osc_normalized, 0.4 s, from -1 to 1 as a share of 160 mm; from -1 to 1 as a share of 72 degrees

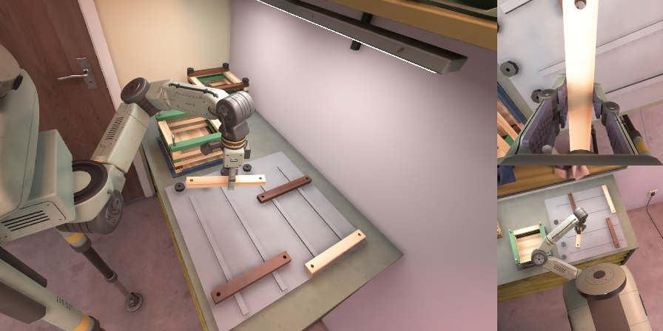R 589 -33 152, 0 0 -100, -38 -92 0, 29. Base. Camera 357 -448 674, 41 59 -69, 86 -49 10

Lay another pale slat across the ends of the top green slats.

[0.144, 0.445, 0.301, -0.001, 0.002, -0.228, 0.67, 0.000, 0.000, 0.000]
